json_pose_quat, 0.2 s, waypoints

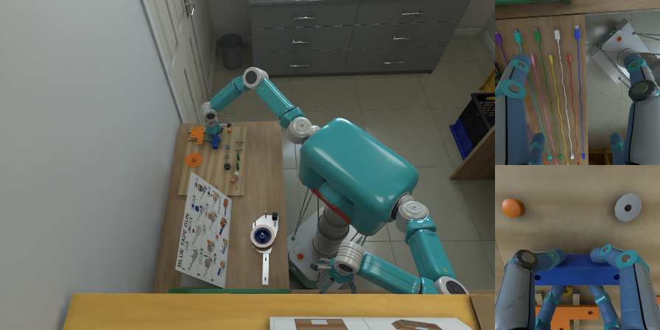R 219 -709 35, -1 1 -100, 100 3 -1, 42, tips 0 -28 123, 29 0 123, 0 28 123, -28 0 123. L 390 234 305, 0 0 -100, 0 -100 0, 126, tips 0 73 123, 73 0 123, 0 -73 123, -73 0 123. Camera 773 310 1476, -33 -44 -83, -75 66 -5
{"right": {"position": [0.219, -0.709, 0.035], "rotation": [0.004, -0.697, -0.717, 0.000], "gripper": 0.042, "thumb": [0.000, -0.028, 0.123], "index": [0.029, 0.000, 0.123], "middle": [0.000, 0.028, 0.123], "ring": [-0.028, 0.000, 0.123]}, "left": {"position": [0.390, 0.234, 0.305], "rotation": [0.001, 1.000, 0.000, 0.001], "gripper": 0.126, "thumb": [0.000, 0.073, 0.123], "index": [0.073, 0.000, 0.123], "middle": [0.000, -0.073, 0.123], "ring": [-0.073, 0.000, 0.123]}}

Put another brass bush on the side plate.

{"right": {"rotation": [0.003, -0.695, -0.719, 0.001], "gripper": 0.025, "thumb": [0.000, -0.021, 0.120], "index": [0.020, 0.000, 0.120], "middle": [0.000, 0.017, 0.119], "ring": [-0.018, 0.000, 0.119]}, "left": {"position": [0.391, 0.234, 0.305], "rotation": [0.000, 1.000, 0.000, -0.001]}}
